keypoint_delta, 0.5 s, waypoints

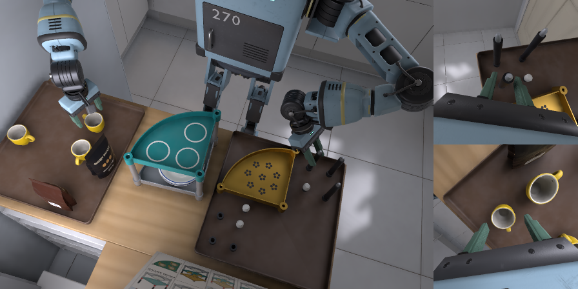R -367 960 614, 0 100 0, -61 1 -80, 76. L 368 972 484, 49 76 -43, -67 1 -74, 36. Base. Camera 1931, 4 88 47, 100 -5 0

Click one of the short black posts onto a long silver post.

R500501499 L504506498523500526475500472 B500500500
